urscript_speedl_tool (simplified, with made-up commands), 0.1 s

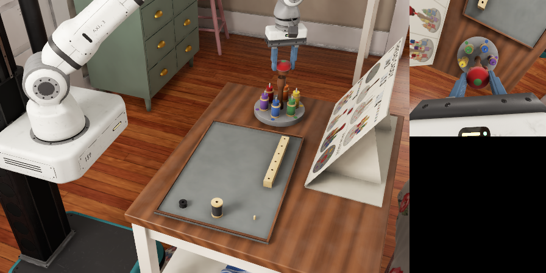R 216 644 1211, 0 100 0, -99 0 -13, 44. Base. Camera 1595, -2 60 80, 100 3 0

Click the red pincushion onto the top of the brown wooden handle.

speedl(in_tool([0.006, 0.005, 0.033, 0.00, 0.00, 0.00]), a=5)
rq_move(172)
set_base([0.000, 0.000, 0.00])
